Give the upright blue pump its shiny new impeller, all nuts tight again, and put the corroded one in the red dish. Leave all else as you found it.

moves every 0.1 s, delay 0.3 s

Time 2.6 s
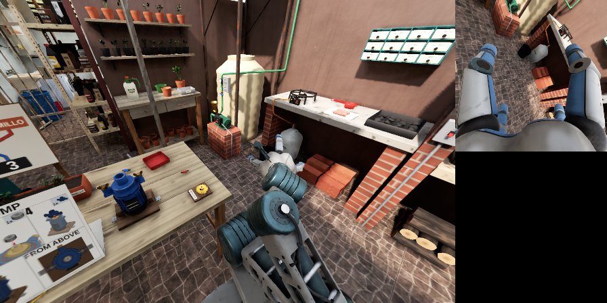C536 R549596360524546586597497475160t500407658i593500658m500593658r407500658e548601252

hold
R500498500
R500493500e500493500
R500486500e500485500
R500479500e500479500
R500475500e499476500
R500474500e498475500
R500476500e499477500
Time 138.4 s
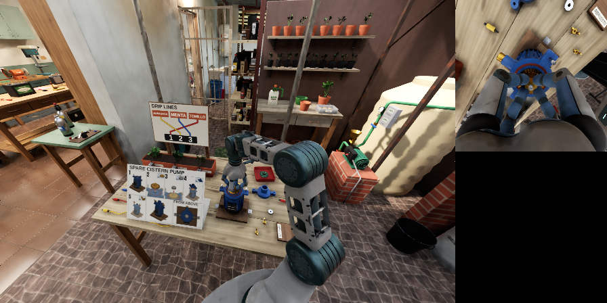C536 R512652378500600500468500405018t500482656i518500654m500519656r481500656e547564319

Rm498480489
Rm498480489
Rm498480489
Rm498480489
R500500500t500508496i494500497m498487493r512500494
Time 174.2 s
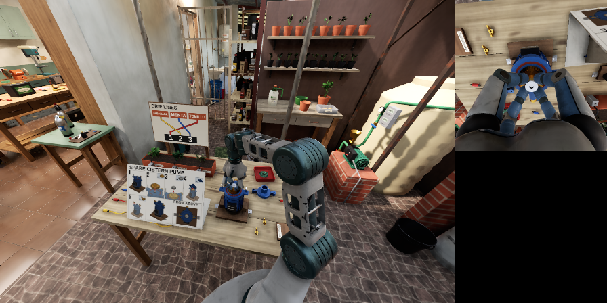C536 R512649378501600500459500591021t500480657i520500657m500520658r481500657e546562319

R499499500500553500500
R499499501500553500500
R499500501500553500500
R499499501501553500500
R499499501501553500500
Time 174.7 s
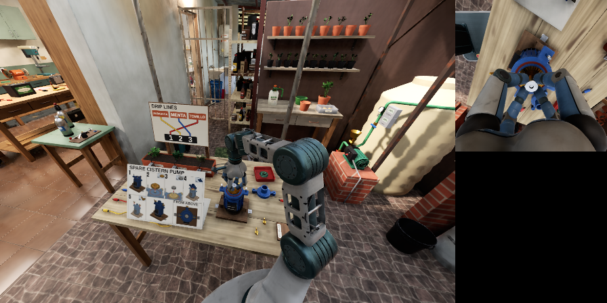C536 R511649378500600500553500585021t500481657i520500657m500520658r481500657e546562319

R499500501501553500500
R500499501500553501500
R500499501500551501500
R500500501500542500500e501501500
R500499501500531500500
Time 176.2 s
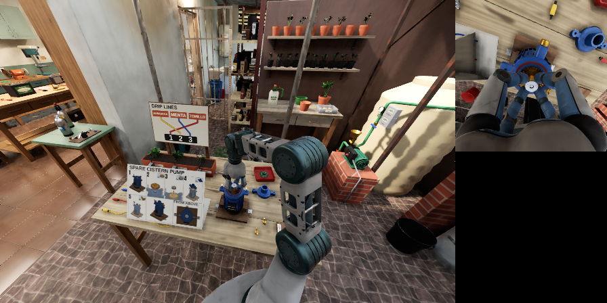C536 R511649378500600500581500442023t500480658i521500658m500521658r480500658e546561319

R501500499500454500500r497500500
R500500499500449500500
R500500500500448500500
R500500500500447500500
R500500500500447500500r501500500
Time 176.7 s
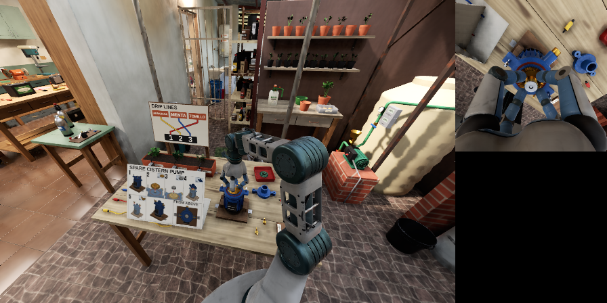C536 R511649378500600500599500487034t500474657i527500657m500527657r474500657e546561319

R500500500500447500500m500499500e502504501
R500500500500447500500
R500500500500448500500
R499500500500448500500
R500500500500447500500
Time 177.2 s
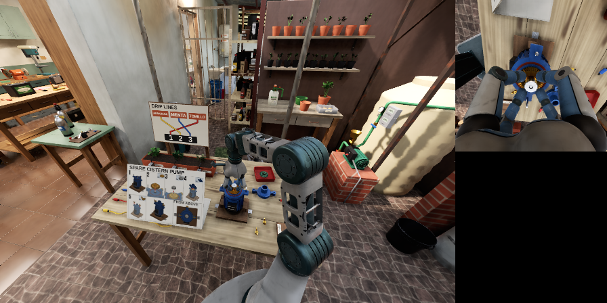C536 R511649378500600500566500575034t500474658i526500658m500526657r474500657e547561319

R501500500500447500500
R500500500500447500500
R499500500500447500500
R500500500500448500500
R500500500500448500500
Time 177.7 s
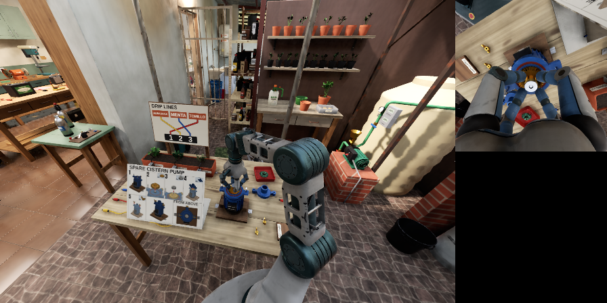C536 R511649378500600500474500597033t500474658i526500658m500526657r474500657e547562319

R500500500501447500500
R500500500501447500500e502503499
R500499499500448499500
R500499500500448499500
R499500501500447500500
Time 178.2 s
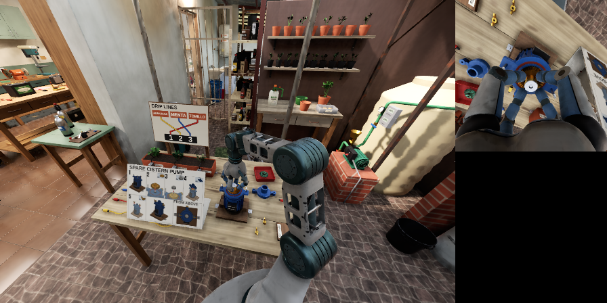C536 R511649378499600500405500532033t500474658i526500658m500526657r474500657e547562319

R500500500500447500500
R501500500500447500500
R500500500500447500500
R499500500500448500500
R500500500501450500500
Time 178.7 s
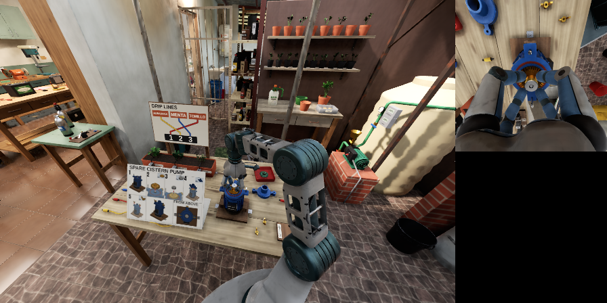C536 R511649378500600500421500439033t500474658i526500658m500526657r474500657e547563319

R500500500501458500500
R500500499500469500500e502502498
R500500500500483500500
hold
R500500500
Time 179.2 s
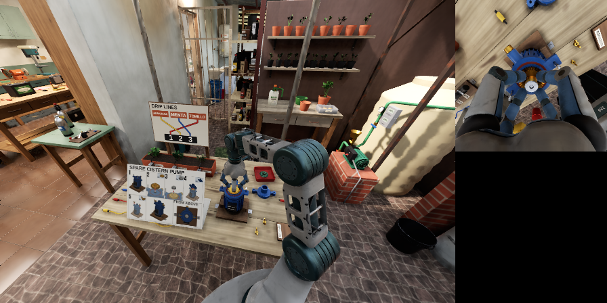C536 R511649378500600500500500400033t500474658i526500658m500526657r474500657e547563319

hold
Rt500505500i495500500m500496500r505500500
hold
Rt500505500i495500500m500495500r505500500
Rt500505500i495500500m500495500r505500500
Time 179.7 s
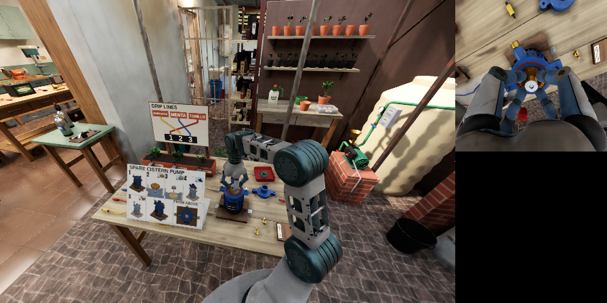C536 R511649378500600500515500401033t500474658i526500658m500526657r474500657e547563319

Rt500505500i494500500m500495500r505500500
Rt500501499i498500499m500498499r502500499
Rt500508496i487500494m500488494r512500494
Rt500515491i477500486m500477486r523500486
R500500500500502500500t500520489i470500481m500471482r529500482
R500499500500511500500
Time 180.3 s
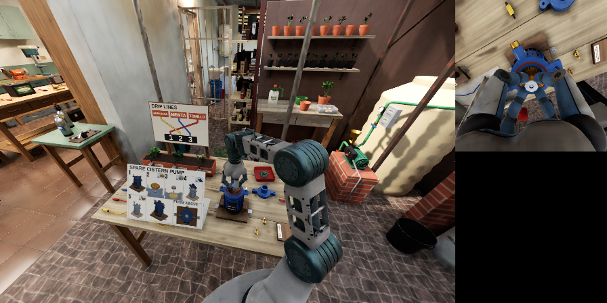C536 R511649378500600500515500401023t500480658i521500659m500521658r480500658e547563319

R500499500500523500500t500518490
R500499500500536500500
R500499500500546500500i472500483
R500499500500551500500
R500499500500552500500
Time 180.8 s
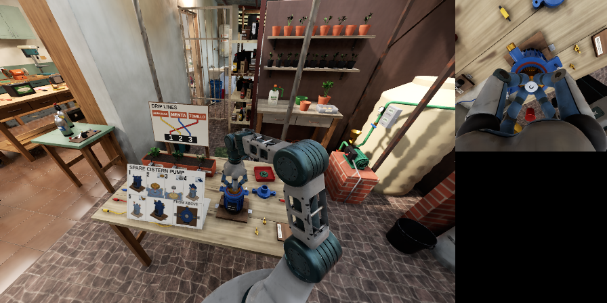C536 R511649378500600500498500400019t500481657i519500657m500520657r481500657e547563319

R500499500500552500500e501502500
R499499500500552500500
R499499499500552500500
R499499500500552500500
R499499500500552500500
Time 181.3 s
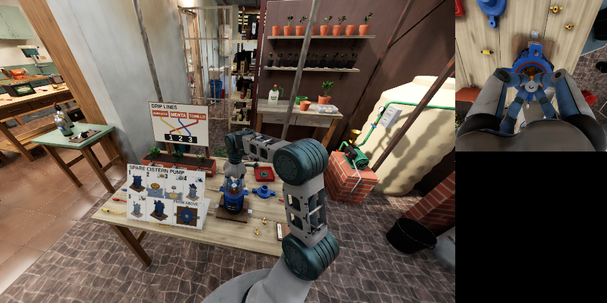C536 R512649378500600500419500441019t500481657i519500657m500520657r481500657e547563319

R499499500500552500500
R499499500500551500500
R499499500500551500500
R499499500500552500500e501501500
R499499500500552500500
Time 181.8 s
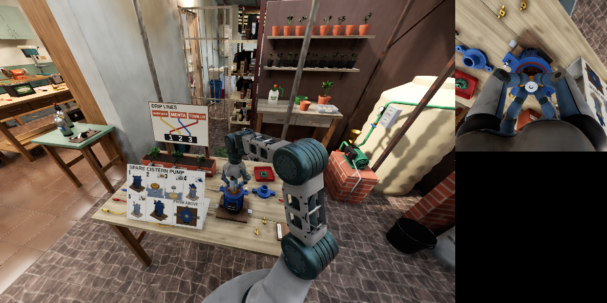C536 R511649378500600500406500533019t500481657i519500657m500519657r481500657e547562319

R499499500500552500500
R499499500500552500500
R499499500501552500500
R499499500501550500500
R499499500500539501500
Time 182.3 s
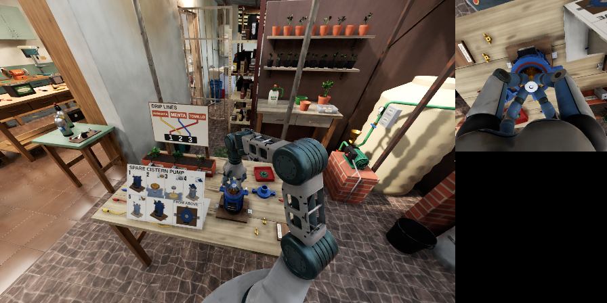C536 R511649378500600500473501596019t500481657i519500657m500519657r481500657e546562320

R499499501500528501500
R499499501500523500500
R499499500500521500500
R499499500500515500500
R500499501500510500500
